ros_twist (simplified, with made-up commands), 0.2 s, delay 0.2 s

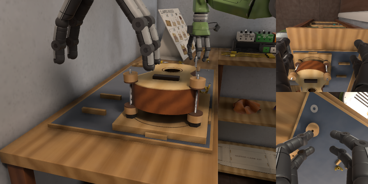R 389 -328 76, 0 1 -100, -50 86 1, 32, tips 19 -24 147, 18 24 146, -18 24 147, -18 -24 146. L 478 396 220, 0 0 -100, 100 0 0, 126, tips 18 71 147, 18 -71 147, -18 -71 147, -18 71 147. Base. Camera 324 726 293, 28 -90 -34, -95 -30 0

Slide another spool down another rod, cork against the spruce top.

right_twist: {linear: {x: 0.001, y: -0.010, z: -0.009}, angular: {x: 0.00, y: 0.00, z: 0.00}}
right_gripper: {position: 0.031}
right_thumb: {thumb_x: 0.000, thumb_y: 0.000, thumb_z: 0.000}
right_index: {index_x: 0.000, index_y: 0.000, index_z: 0.000}
right_middle: {middle_x: 0.000, middle_y: 0.000, middle_z: 0.000}
right_ring: {ring_x: 0.000, ring_y: 0.000, ring_z: 0.000}
left_twist: {linear: {x: 0.000, y: 0.000, z: 0.000}, angular: {x: 0.00, y: 0.00, z: 0.00}}
left_gripper: {position: 0.126}
left_thumb: {thumb_x: 0.000, thumb_y: 0.000, thumb_z: 0.000}
left_index: {index_x: 0.000, index_y: 0.000, index_z: 0.000}
left_middle: {middle_x: 0.000, middle_y: 0.000, middle_z: 0.000}
left_ring: {ring_x: 0.000, ring_y: 0.000, ring_z: 0.000}
cmd_vel: {linear: {x: 0.000, y: 0.000}, angular: {z: 0.00}}
